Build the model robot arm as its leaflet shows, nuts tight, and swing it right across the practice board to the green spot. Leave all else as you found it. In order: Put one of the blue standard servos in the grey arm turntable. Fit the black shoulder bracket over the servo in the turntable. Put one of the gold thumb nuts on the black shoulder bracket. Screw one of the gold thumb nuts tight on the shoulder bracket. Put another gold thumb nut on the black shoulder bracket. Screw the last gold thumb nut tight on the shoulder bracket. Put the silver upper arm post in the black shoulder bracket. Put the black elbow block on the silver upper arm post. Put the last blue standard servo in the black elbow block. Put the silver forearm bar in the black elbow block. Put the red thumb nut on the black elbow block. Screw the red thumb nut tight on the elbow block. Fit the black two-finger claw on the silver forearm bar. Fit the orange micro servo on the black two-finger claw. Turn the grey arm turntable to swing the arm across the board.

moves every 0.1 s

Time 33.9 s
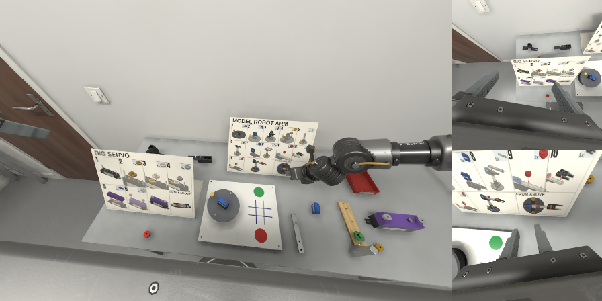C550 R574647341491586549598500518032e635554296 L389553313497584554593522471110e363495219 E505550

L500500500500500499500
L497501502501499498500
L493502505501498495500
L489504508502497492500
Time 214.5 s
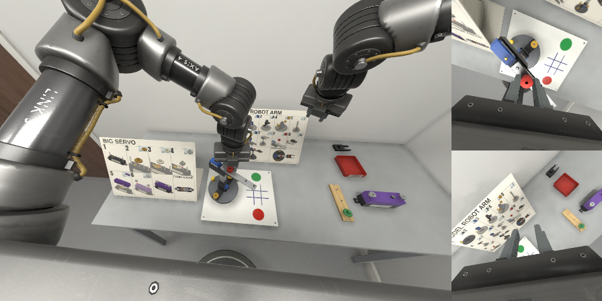C550 R578582358529587541582500443032e600493297 L504618327497600502600503504024e454514327 E505550

L500500500498560501500
L500500500498559501500
L500500500498559501500e507489493
L500500500498559501500
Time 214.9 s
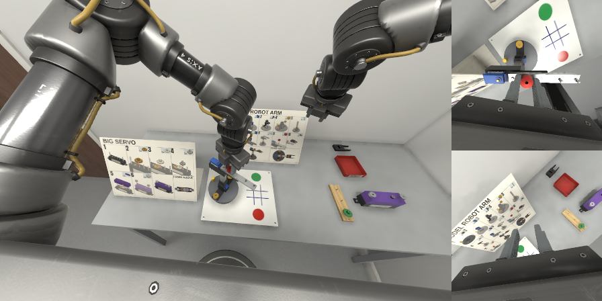C550 R578582358529587541582500443032e600493297 L504619327496600502559504420024e457510324 E505550

L500500500498559501500
L500500499498560502500
L500500500498560502500
R500500500 L499500500498559501500e500499499
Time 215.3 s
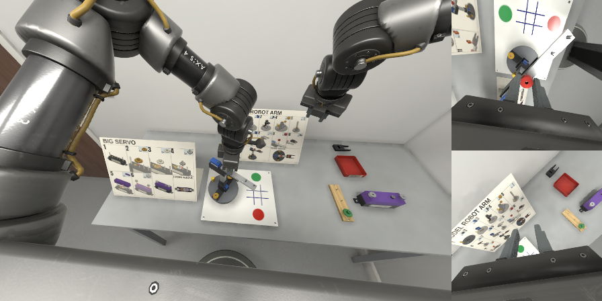C550 R578582358529587541582500443032e600493298 L504619327496600503477502403024e460507322 E505550

L499500500498560501500
L499500500498560502500e500501500
L500500500498559502500
L500500500498559502500
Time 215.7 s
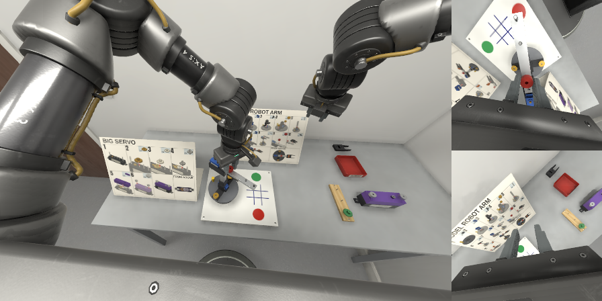C550 R578582358529587541582500443032e600493297 L504618327497600503416499446024e460506321 E505550

L500500500498556502510
L500500500499536501500
L500500500499514500500
hold
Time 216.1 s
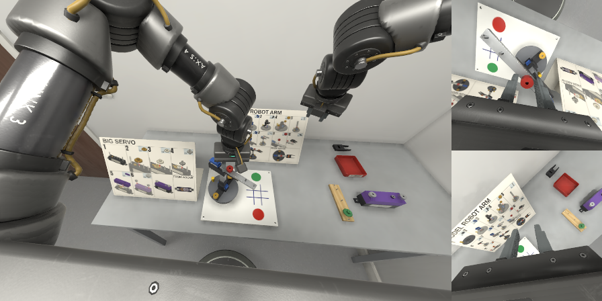C550 R578582358529587541582500443032e600493297 L504618327497600502400497497034e461504320 E505550

L499500500500496500500
L500500500501476500500
L500499499502454499500
L500500500502442499500
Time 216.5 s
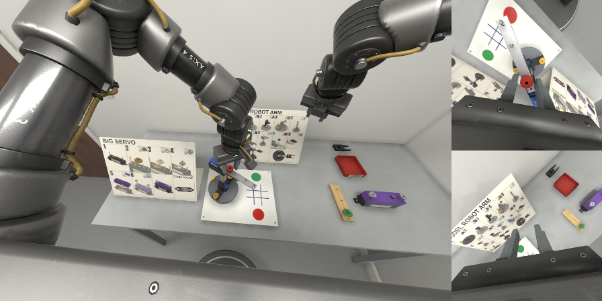C550 R578582358529587541582500443032e600493297 L504618327496600503407498463034e460506321 E505550

L500500500502441499500
L500500500502440498500e495508506
L500500500503441498500
L500500499502440499500
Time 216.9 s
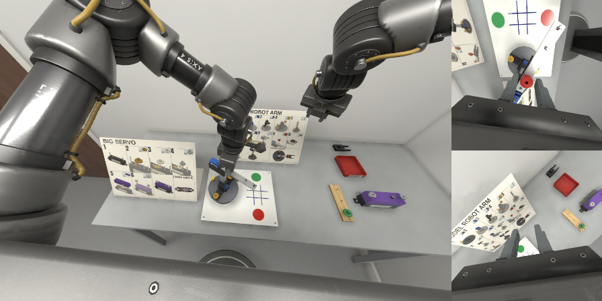C550 R578582358529587541582500443032e600493297 L504619327496600502468501405034e457510324 E505550

L500500499502440499500
L500500500502440498500
L500500500502441498500e494509505
L499500500502440499500
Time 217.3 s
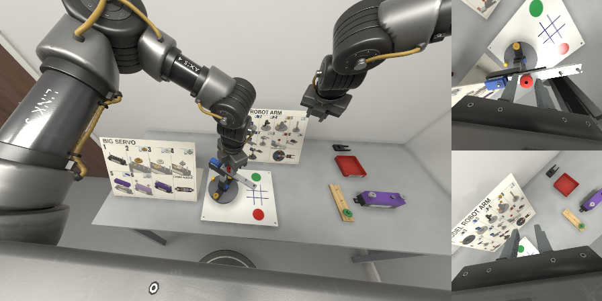C550 R578582358529587541582500443032e600493297 L504619326497600502561503421034e454515327 E505550

L500500500502440499500
L500500500502441499500e497509504
L500500500502441499500
L500500500502440499500
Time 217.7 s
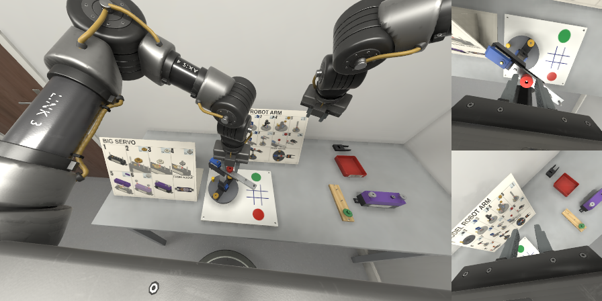C550 R578582358529587541582500443032e600493297 L504618327497600502600503496034e452518329 E505550

L500500499502440499500
L500500500502440499500e498508503
L500500500502440499500
L500500500503441499500
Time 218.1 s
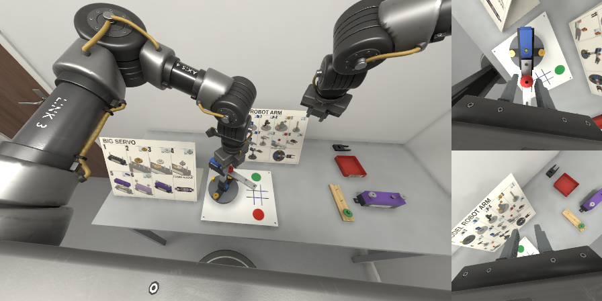C550 R578582358529587541582500443032e600493297 L504618327497600502567501574034e451523330 E505550

L500500500503440499500e499501501
L500500499502440499500e501496499
L500500499502441498500
L500500499502441498500e499504501
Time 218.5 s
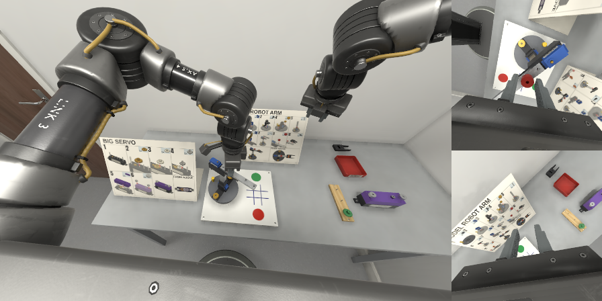C550 R578582358529587541582500443032e600493298 L504619327497600503487497599034e451524331 E505550

L499500500502444499465e502495498
L500500501501464499500
L500500500500487500500
hold
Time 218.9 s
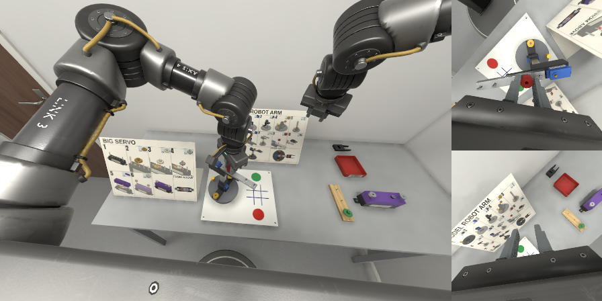C550 R578582358529587541582500443032e600493297 L504618327496600503447496585024e451523330 E505550

hold
hold
L500500499499524500500e501494498
L500500499498548501500
L500500500498559502500
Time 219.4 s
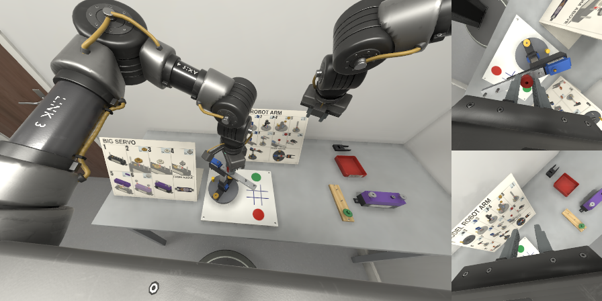C550 R578582358529587541582500443032e600493297 L504619327497600503478497598024e452521330 E505550

L500500500498560502500e504490496
L500500500498560502500
L500500500498560502500
L499500500498560502500e505489494
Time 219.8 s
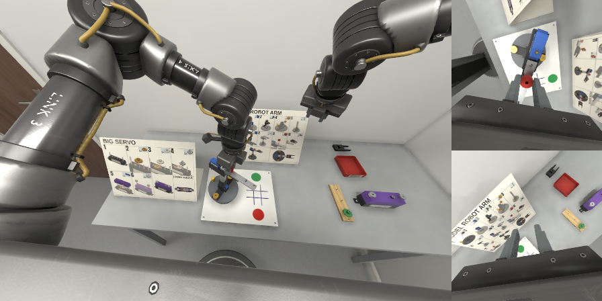C550 R578582358529587541582500443032e600493298 L504619327496600503561500580024e454518328 E505550

L499499500497560502500
L499499500498560502500
L500500500498559502500e507489494
L500500500498560502500
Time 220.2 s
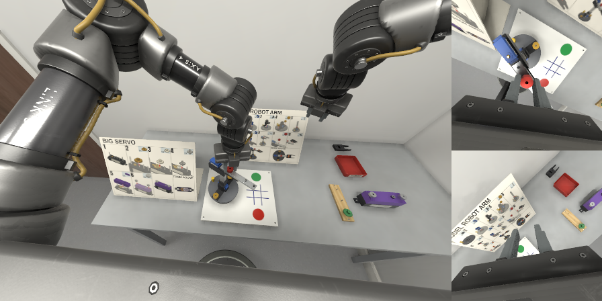C550 R578582358529587541582500443032e600493297 L504619327496600502600504505024e456513326 E505550

L500499500498560502500
L499499500498560502500e507489493
L499499500498560502500
L499499500498560502500
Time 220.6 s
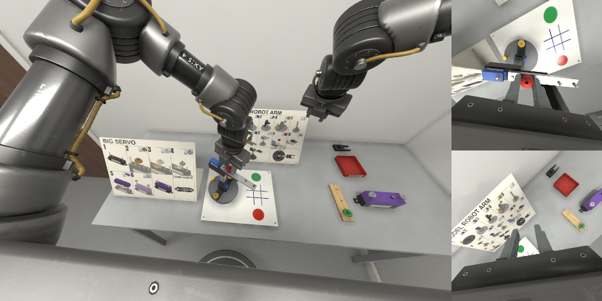C550 R578582358529587541582500443032e600493297 L504619327496600502568504427024e458509323 E505550

L500500500499560502500
L500500500499560502500e502496497
L500499500498560502500
L499499500498560502500
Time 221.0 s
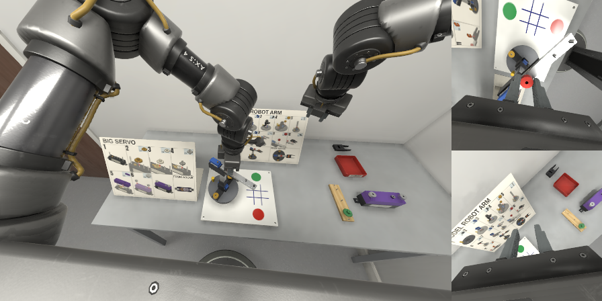C550 R578582358529587541582500443032e600493297 L504618327496600503486502401024e460507322 E505550

L499500500498559501500e499500501
L500500500498559502500
L500500500498560502500e499502501
L500500500498561502500e498502501
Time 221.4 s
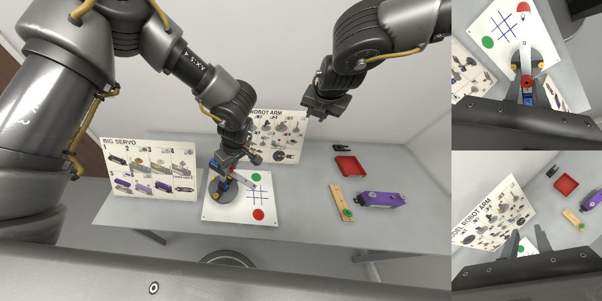C550 R578582358529587541582500443032e600493298 L504619327496600503422499437024e460507321 E505550

L500500500498557501510
L500500500498536501509
hold
L501499500500502500500
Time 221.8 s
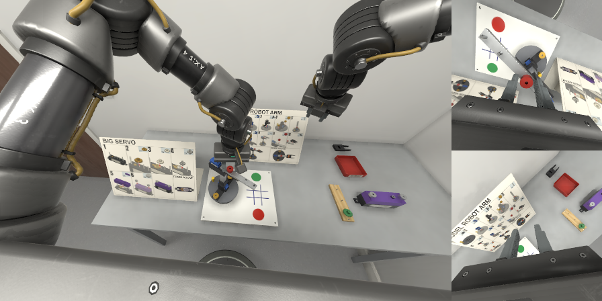C550 R578582358529587541582500443032e600493297 L504619327497600503400497497033e460506321 E505550

L500499500500496500500
L500500500501476499500
L500500500502453499500
L499500500502442499500
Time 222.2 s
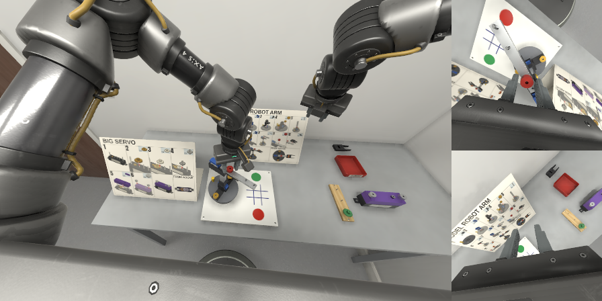C550 R578582358529587541582500443032e600493297 L504618327497600503403498474033e459508323 E505550

L500500500502441498500e495507505
L500501500503441498500
L500500499503441498500
L499500499502440499500
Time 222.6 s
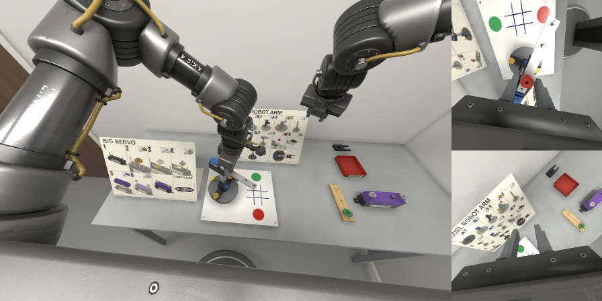C550 R578582358529587541582500443032e600493297 L504619327496600504467502406033e457511325 E505550

L499500500502440498500
L500500500502440498500e495508505
L500500500502440499500
L500500500502440499500
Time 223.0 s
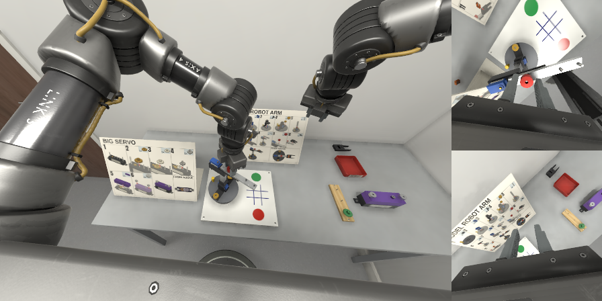C550 R578582358529587541582500443032e600493297 L504619327496600503551504414033e455516327 E505550

L500500500503440499500
L500500500503441498500e496508504
L500500499502441498500
L499500499502440498500
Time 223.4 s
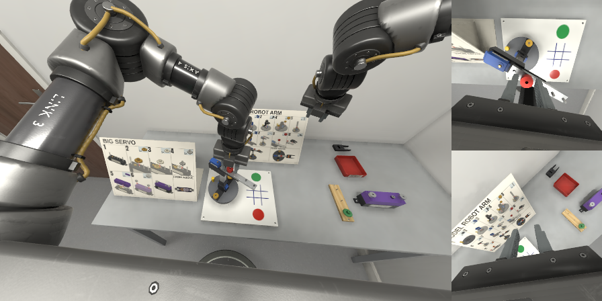C550 R578582358529587541582500443032e600493297 L504619327496600503596504473033e453520329 E505550

L500500500502440499500
L500500500502441499500e498508503
L500500500502441499500
L500500500502440498500e500498499
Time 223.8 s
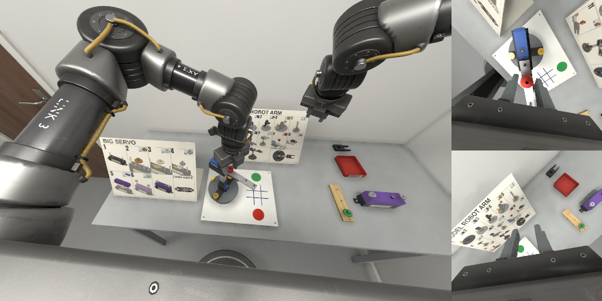C550 R578582358529587541582500443032e600493297 L504619327496600502575501566033e451524331 E505550

L500500500502441498500
L500499499503441499500e499502501
L500500499502441499500e501500500
L500500500502440498500e502496498
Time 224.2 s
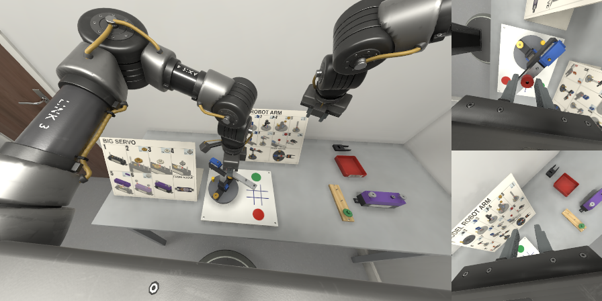C550 R578582358529587541582500443032e600493297 L504619327497600503498497600033e451524331 E505550

L500500500502445498466
L500500500501464499500
L500500500500486500500
hold
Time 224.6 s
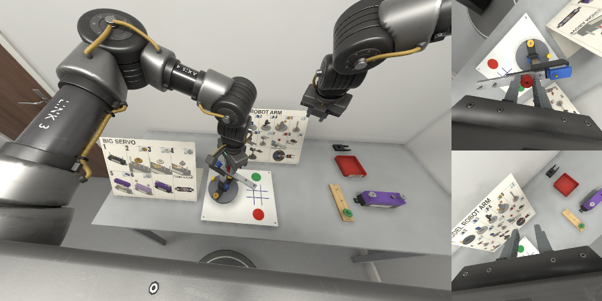C550 R578582358529587541582500443032e600493297 L504619327497600503448496585026e451524331 E505550

hold
hold
hold
hold
L499500500499524500500
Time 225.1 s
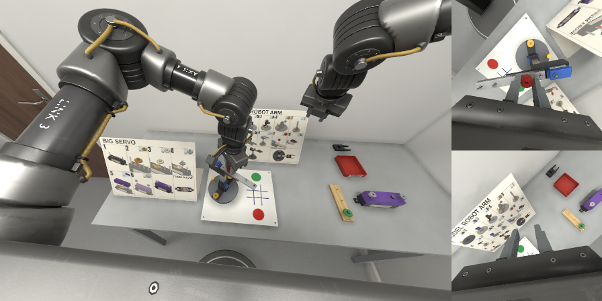C550 R578582358529587541582500443032e600493297 L504619327497600503451496587024e451524331 E505550

L500500500498548501500e502490497
L500500499498558501500
L500500499498559501500
L500500500498560502500e504491496
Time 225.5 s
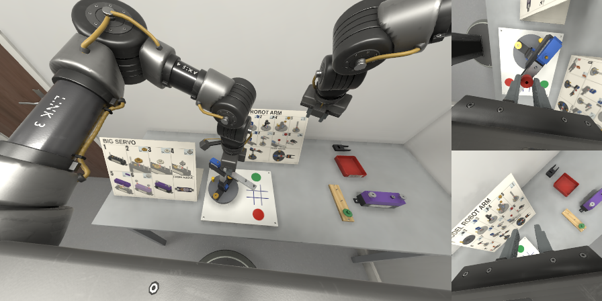C550 R578582358529587541582500443032e600493298 L504619327497600502521498598024e452521330 E505550

L500500500498560502500
L500500500498560502500e505488495
L500500500498560501500
L500500500498561501500
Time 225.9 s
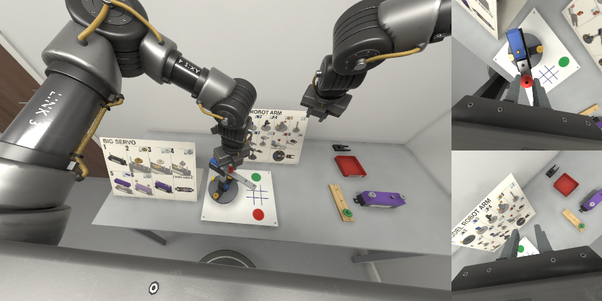C550 R578582358529587541582500443032e600493298 L504619327497600502593502537024e454517328 E505550

L499500500498560501500e505489494
L499500500498560502500
L500500500498559502500
L500500500498559502500
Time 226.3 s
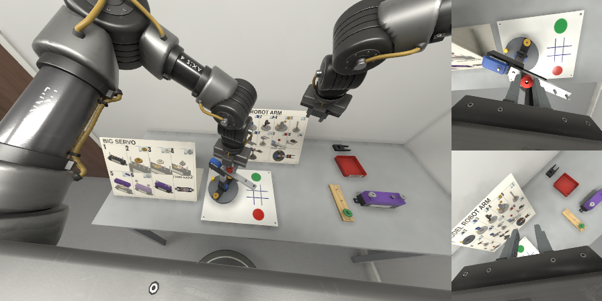C550 R578582358529587541582500443032e600493298 L504619327496600502588505452024e456512326 E505550

L500500500498560501500e506489493
L500500500498560501500
L500500500498559501500
L500500500498560502500
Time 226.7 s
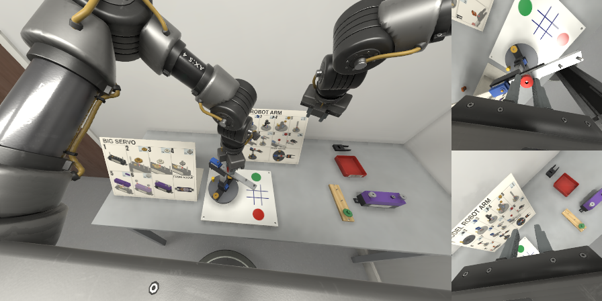C550 R578582358529587541582500443032e600493298 L504619327496600503519503402024e459508323 E505550

L500500500498559502500
L500500500498559502500e501498499
L500500500497560501500
L499500500497559501500e497501502
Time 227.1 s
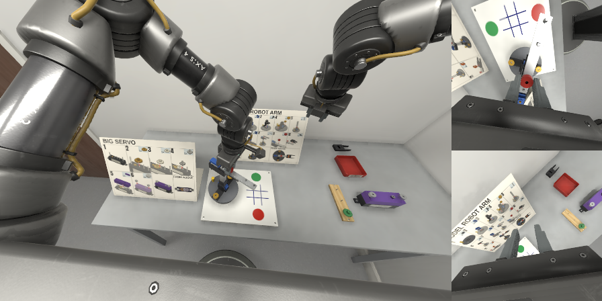C550 R578582358529587541582500443032e600493297 L504619327496600503437500422024e460507322 E505550

L499500500498560501500
L500500500498559502500
L500500500498555502510
L500500499499535501500
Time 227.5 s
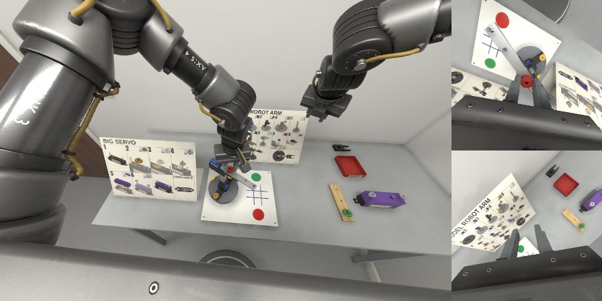C550 R578582358529587541582500443032e600493298 L504619327496600503400497491024e461506321 E505550

hold
L500500500500502500500
L500500501500496500500
L500500500501476500500
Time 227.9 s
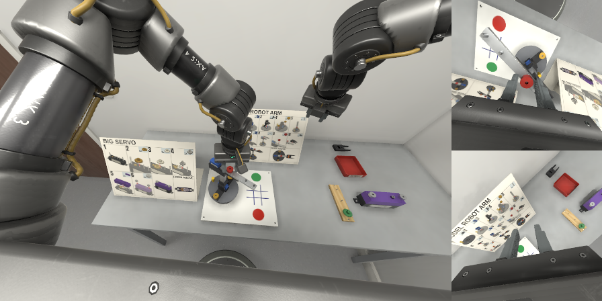C550 R578582358529587541582500443032e600493298 L504619327496600503400497491034e461505320 E505550

L500499500502454499500
L500499500502442498500
L500500500502440498500
L499501500502440499500e495508505
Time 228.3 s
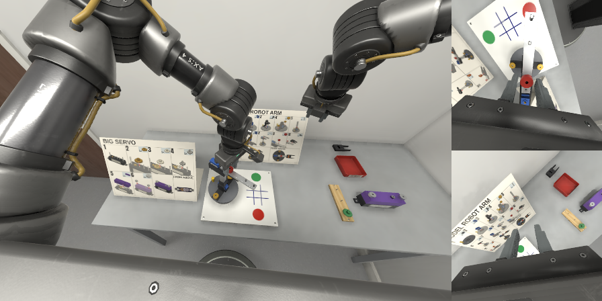C550 R578582358529587541582500443032e600493298 L504619327496600503439500420034e458509323 E505550

L500501500502440499500
L501500499503441498500
L500499499503441499500
L499500500502441499500e496509505
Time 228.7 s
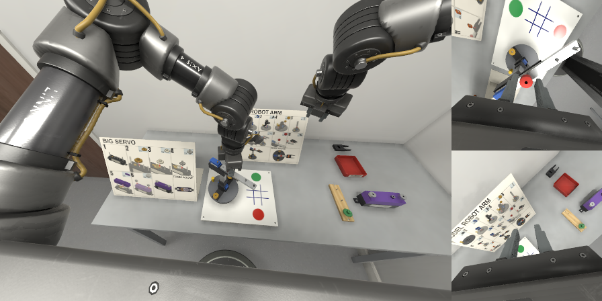C550 R578582358529587541582500443032e600493297 L504619327496600503511503401034e456513326 E505550

L500500500502441498500
L500500500502440498500
L500500500502440498500
L500500500502440499500e497508504
